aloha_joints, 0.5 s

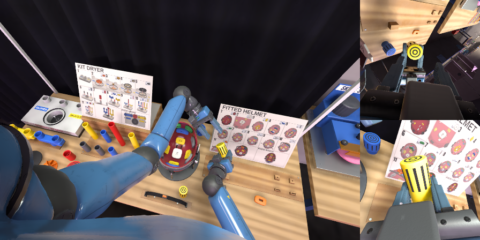R joints -38 -15 102 -54 -57 27, 470 -104 195, 83 -21 -52, 17 -79 60, 40. L joints -9 27 69 54 -105 23, 522 -30 278, -32 -74 -59, 20 -67 72, 59. Torso joints 837. Base. Head 14 56. Camera 100 18 971, 54 14 -83, 25 -97 0
[-0.157, 0.475, 1.201, 0.938, -1.833, 0.401, 0.63, -0.661, -0.256, 1.785, -0.941, -0.996, 0.463, 0.43, 0.837, 0.000, 0.000, 0.000, 0.250, 0.976]

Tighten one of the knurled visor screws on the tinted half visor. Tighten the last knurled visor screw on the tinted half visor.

[-0.157, 0.475, 1.202, 0.938, -1.833, 0.401, 0.63, -0.609, -0.291, 1.745, -1.215, -0.756, 0.508, 0.40, 0.837, 0.000, 0.000, 0.000, 0.249, 0.976]
